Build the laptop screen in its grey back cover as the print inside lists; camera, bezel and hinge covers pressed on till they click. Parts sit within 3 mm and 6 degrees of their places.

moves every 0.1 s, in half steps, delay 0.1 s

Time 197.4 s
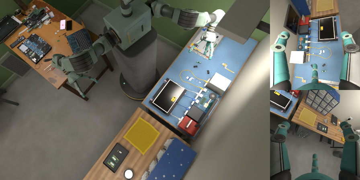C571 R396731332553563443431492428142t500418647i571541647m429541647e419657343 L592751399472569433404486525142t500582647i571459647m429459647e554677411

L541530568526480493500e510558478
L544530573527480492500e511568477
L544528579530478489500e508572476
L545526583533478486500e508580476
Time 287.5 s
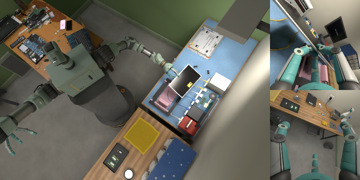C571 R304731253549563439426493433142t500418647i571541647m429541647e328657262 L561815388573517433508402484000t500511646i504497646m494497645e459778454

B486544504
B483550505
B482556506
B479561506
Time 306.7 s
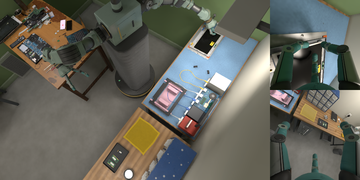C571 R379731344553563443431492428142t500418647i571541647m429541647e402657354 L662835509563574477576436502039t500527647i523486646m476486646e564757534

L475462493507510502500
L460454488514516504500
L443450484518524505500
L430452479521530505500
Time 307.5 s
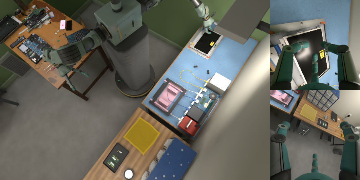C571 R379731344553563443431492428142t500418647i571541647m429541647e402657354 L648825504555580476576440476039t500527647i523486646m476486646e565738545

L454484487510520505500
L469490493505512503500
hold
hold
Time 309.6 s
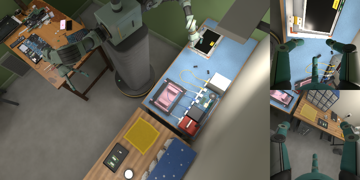C571 R379731344553563443431492428142t500418647i571541647m429541647e402657354 L601815458535592483593468518069t500543647i537479646m463479646e566752537

L397494391492460518500
L399494392492460518500e498590381
L399494392493460517500e497582374
L399494392493460517500e495572368
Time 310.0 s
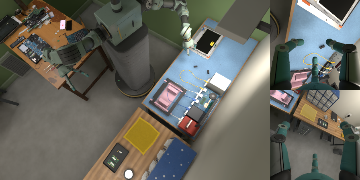C571 R379731344553563443431492428142t500418647i571541647m429541647e402657354 L587815444530594485591477535069t500543647i537479646m463479646e566762525

L399496392495460518500
L400496391496460517500
L401498392496458517500
L400500391496458517500e487528359
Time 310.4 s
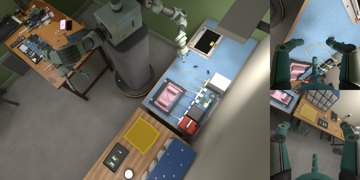C571 R379731344553563443431492428142t500418647i571541647m429541647e402657354 L572815428524596488583486554069t500543647i537479646m463479646e565772506

L400500394496458517500e481522362
L399500392498458515500e475516361
L400502394498458515500e471510362
L400502394498458515500e465504365
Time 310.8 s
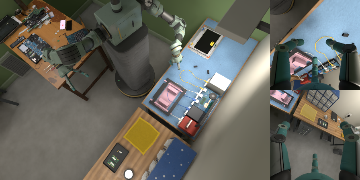C571 R379731344553563443431492428142t500418647i571541647m429541647e402657354 L557816411518598492571493570069t500543647i537479646m463479646e564776485

L400504394498458515500e458502369
L400504394499458514500e448500372
L400506394499458514500e439500375
L400508394501458513500e429500378
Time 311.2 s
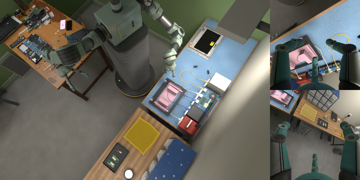C571 R379731344553563443431492428142t500418647i571541647m429541647e401657354 L542817395512599494554498584069t500543647i537479646m463479646e558776465

L398512395501458513500e420500384
L398514395502458514500e413498387
L401516398502458514500e406496394
L409520407502462511500
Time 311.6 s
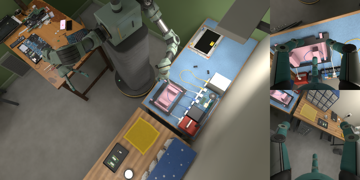C571 R379731344553563443431492428142t500418647i571541647m429541647e401657354 L527819378506600498534500594069t500543647i537479646m463479646e547776447

L420524419502466509500
L438526437501474507500
L454524455500480506500
L473520473
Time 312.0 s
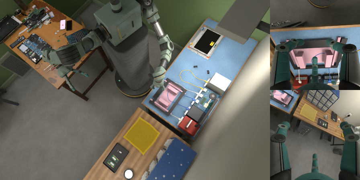C571 R379731344553563443431492428142t500418647i571541647m429541647e401657354 L515823366501600500518500598069t500543647i537479646m463479646e534775434

L485516486
hold
hold
hold
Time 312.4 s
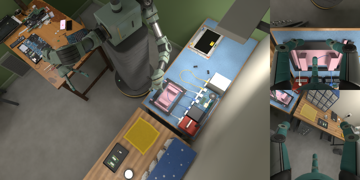C571 R379731344553563443431492428142t500418647i571541647m429541647e401657354 L513826363500600500514500599069t500543647i537479646m463479646e530775431

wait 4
L503498506
hold
hold
hold
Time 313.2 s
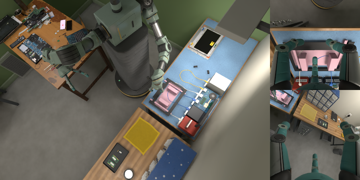C571 R379731344553563443431492428142t500418647i571541647m429541647e401657354 L513826363500600500514500599069t500543647i537479646m463479646e530775431

hold
L507508505500498500500
L515522505
L522540507
L528552507
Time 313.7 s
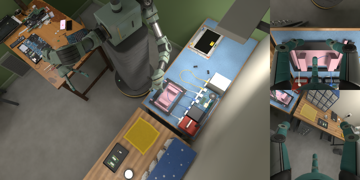C571 R379731344553563443431492428142t500418647i571541647m429541647e401657354 L514828363500600500513500599069t500543647i537479646m463479646e530776432

L525554507500500500500
L519550507
L512540505
L505532503
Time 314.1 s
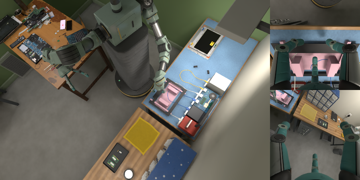C571 R379731344553563443431492428142t500418647i571541647m429541647e401657354 L517835364500600500513500599069t500543647i537479646m463479646e530777433

L503520503
L500512503
L500506503
hold
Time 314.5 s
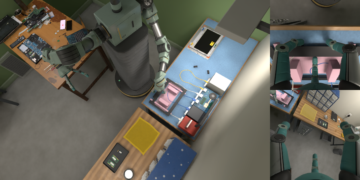C571 R379731344553563443431492428142t500418647i571541647m429541647e401657354 L518839364500600500513500599069t500543647i537479646m463479646e529778434

hold
Lt500496500i497502500m503501501
Lt500488500i490506500m510505501
Lt500488500
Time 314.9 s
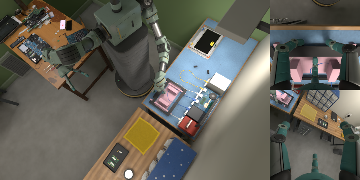C571 R379731344553563443431492428142t500418647i571541647m429541647e402657354 L518840364501600499513501599066t500541647i536479646m464480646e529778434

Lt500495499i496502500m510505500
Lt500497500i496502500m505502500
Lt500497499i498501499m503501499
Lt500493499i493504498m508504498
Lt500491497i489506496m514508496
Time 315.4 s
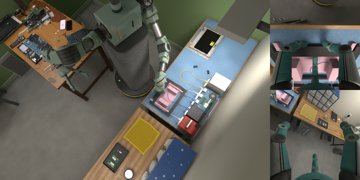C571 R379731344553563443431492428142t500418647i571541647m429541647e402657354 L519839363501600499513501599053t500532647i528484646m465480647e529778434

Lt500491497i489506496m515509496
Lt500492497i491505497m516509496
hold
hold
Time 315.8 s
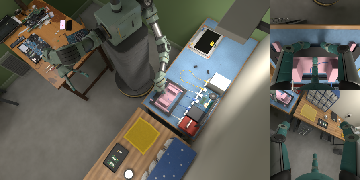C571 R379731344553563443431492428142t500418647i571541647m429541647e402657354 L519840363501600499513501599044t500526645i522489644m466480646e529778434

L495496507
L495490507i494500499
L497480505
L501468504
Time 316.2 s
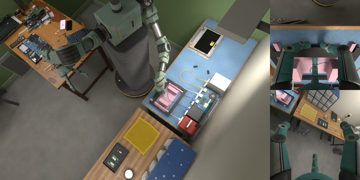C571 R379731344553563443431492428142t500418647i571541647m429541647e401657354 L518840364501600499513500599042t500525645i521490644m466480646e529778434

L503458503
L501452504
L500448503
L500448503t500495499i493499498m514510496
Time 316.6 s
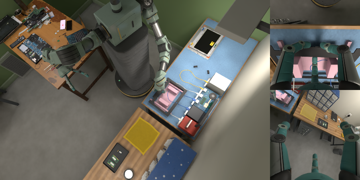C571 R379731344553563443431492428142t500418647i571541647m429541647e401657354 L518835364500600500513500599042t500525645i522490644m467480646e530777434

L500452503
L500460503
L500470503
L500478503
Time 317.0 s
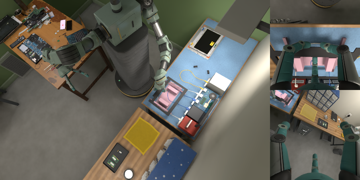C571 R379731344553563443431492428142t500418647i571541647m429541647e401657354 L518828364500600500513500599042t500525645i521490644m466480646e532776433

Lt500496499i494498499m513509497
Lt500497499m512509497
Li495497499
Lt500497499m511508497
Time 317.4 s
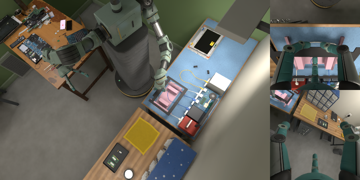C571 R379731344553563443431492428142t500418647i571541647m429541647e401657354 L518826364500600500513500599043t500525645i521490645m466480647e533775433

Lt500498499i496498499
Li498500499m512506497
Lt500497499
Lt500495498i495501498m514507496
